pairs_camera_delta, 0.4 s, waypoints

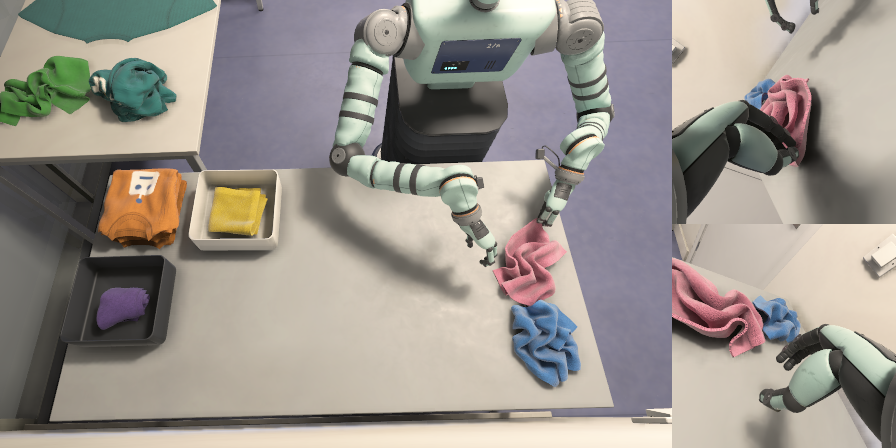R 344 67 995, 10 52 85, 56 68 -48, 37, tips 13 15 104, 18 64 105, 3 64 105. L 542 -16 1083, -3 56 83, 33 -78 54, 0, tips 14 -36 102, 17 -49 104, 3 -47 103. Base. Camera 1797, -3 -42 -91

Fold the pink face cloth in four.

R: position x=+10 y=+2 z=+3 rotation rx=-0.1 ry=+0.2 rz=+0.1 grip=-1 thumb thumb_x=+0 thumb_y=+0 thumb_z=+0 index index_x=+0 index_y=+0 index_z=+0 middle middle_x=+0 middle_y=+0 middle_z=+0 | L: position x=+4 y=-2 z=+1 rotation rx=-0.3 ry=+0.1 rz=+1.2 thumb thumb_x=+0 thumb_y=-9 thumb_z=-4 index index_x=+0 index_y=+9 index_z=-3 middle middle_x=+0 middle_y=+0 middle_z=+0 | base forward=+0 left=+0 turn_left=+0.0
